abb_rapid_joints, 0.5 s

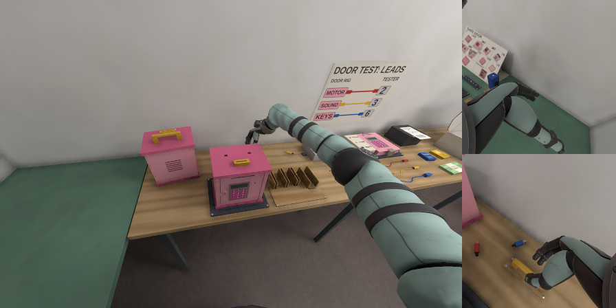R joints 80 43 -57 46 109 -73 38, 694 -207 87, -25 33 -91, 97 11 -23, 26, tips 13 20 104, 20 59 105, 5 59 105. L joints 30 132 9 128 -144 142 -38, 363 440 411, 73 47 -50, 66 -67 33, 81, tips 13 10 103, 18 -89 104, 3 -89 105. Torso joints 205. Base. Head -10 32. Camera 173 -15 527, 73 -15 -67, -17 -98 3
T_ROB_R: MoveAbsJ [80.4,42.5,-56.5,45.9,109.3,-73.1,37.6], vmax, fine, tool0;
T_ROB_R: g_MoveTo 26.0;
T_ROB_R: Set_thumb [12.8,20.1,104.4];
T_ROB_R: Set_index [20.1,58.7,105.1];
T_ROB_R: Set_middle [5.1,58.8,105.0];
T_ROB_L: MoveAbsJ [30.0,131.9,9.1,127.8,-143.8,142.4,-37.7], vmax, fine, tool0;
T_ROB_L: g_MoveTo 80.6;
T_ROB_L: Set_thumb [12.7,10.3,103.3];
T_ROB_L: Set_index [17.8,-89.0,104.3];
T_ROB_L: Set_middle [3.4,-89.5,105.3];
Set_torso [205.2];
Set_base [0.0,0.0,0.0];
Set_head [-10.0,31.9];

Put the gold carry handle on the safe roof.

T_ROB_R: MoveAbsJ [79.6,42.0,-56.7,45.5,108.4,-71.8,37.4], vmax, fine, tool0;
T_ROB_R: g_MoveTo 26.3;
T_ROB_R: Set_thumb [13.1,19.6,104.0];
T_ROB_R: Set_index [20.1,59.0,104.9];
T_ROB_L: MoveAbsJ [29.8,131.9,9.2,127.8,-143.8,142.3,-37.7], vmax, fine, tool0;
Set_base [0.0,0.2,0.0];
